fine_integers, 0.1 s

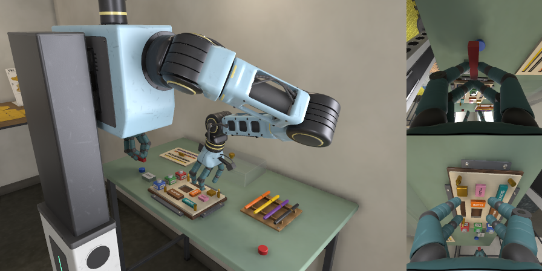R 292 -58 82, 0 28 -96, -100 -4 -1, 45, tips 19 -30 131, 19 31 131, -19 30 131, -19 -30 131. L 255 259 83, 7 -32 -94, 99 11 4, 8, tips 19 11 130, 19 -13 131, -19 -5 128, -19 5 128. Base. Camera -318 -652 557, 67 66 -35, 70 -71 0
29185,-5847,8235,-21069,20219,2952,4490,1878,-3012,13114,1857,3099,13121,-1857,3045,13115,-1857,-3041,13082,25543,25873,8293,19139,21175,-2800,846,1862,1148,13019,1857,-1317,13107,-1857,-548,12758,-1857,476,12758,0,0,0

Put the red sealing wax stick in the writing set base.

29175,-12552,8389,-21792,19843,2763,4466,1878,-2943,13112,1857,3126,13099,-1857,3110,13116,-1857,-3115,13082,28570,19754,8442,19365,20777,-2576,0,1862,-803,12007,1857,1879,11206,-1857,1576,11408,-1857,-1528,11497,1,-1,-2
